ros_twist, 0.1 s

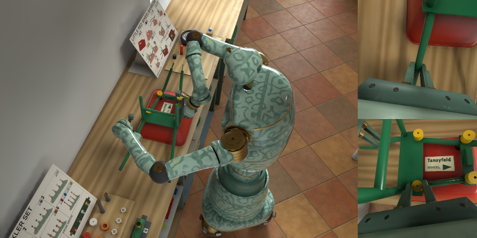R 390 14 958, 53 13 -84, 24 -97 0, 28. L 563 179 897, -5 -34 -94, -99 14 0, 15. Base. Camera 68 1038 2391, 17 -57 -80, -96 -30 0

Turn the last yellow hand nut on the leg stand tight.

right_twist: {linear: {x: 0.002, y: -0.006, z: 0.000}, angular: {x: -0.09, y: 0.00, z: 1.04}}
right_gripper: {position: 0.043}
left_twist: {linear: {x: 0.000, y: 0.000, z: 0.000}, angular: {x: 0.00, y: 0.00, z: 0.00}}
left_gripper: {position: 0.000}
cmd_vel: {linear: {x: 0.000, y: 0.000}, angular: {z: 0.00}}
